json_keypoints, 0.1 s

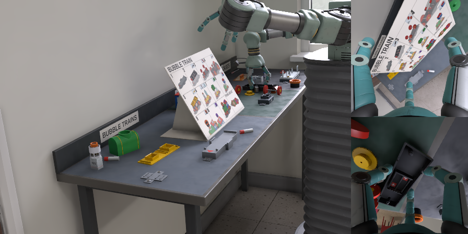R 601 -204 26, -6 0 -100, 1 -100 0, 67, tips 0 -46 147, 33 21 146, -33 22 146. L 458 301 332, 46 9 -89, -16 -97 -18, 142, tips 0 82 147, 71 -41 147, -71 -41 147. Base. Camera -551 1745 566, 63 -72 -29, -77 -64 -7
{"right": {"points": [608.4, -203.9, 145.3, 600.9, -160.3, 25.6, 601.9, -247.1, 25.4], "thumb": [0.0, -45.7, 146.6], "index": [32.9, 21.3, 145.8], "middle": [-33.0, 21.6, 145.7]}, "left": {"points": [403.3, 290.2, 437.9, 444.7, 222.7, 316.7, 471.2, 379.8, 346.6], "thumb": [0.0, 82.0, 146.6], "index": [71.1, -41.0, 146.5], "middle": [-71.1, -41.0, 146.5]}, "base": [0.0, 0.0, 0.000]}

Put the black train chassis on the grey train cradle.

{"right": {"points": [607.8, -203.8, 166.4, 600.5, -173.0, 46.6, 601.2, -234.1, 46.5], "thumb": [0.0, -19.7, 140.1], "index": [11.3, 5.0, 137.7], "middle": [-11.7, 4.6, 137.6]}, "left": {"points": [403.1, 290.0, 438.0, 444.6, 222.5, 316.8, 471.0, 379.6, 346.8]}}
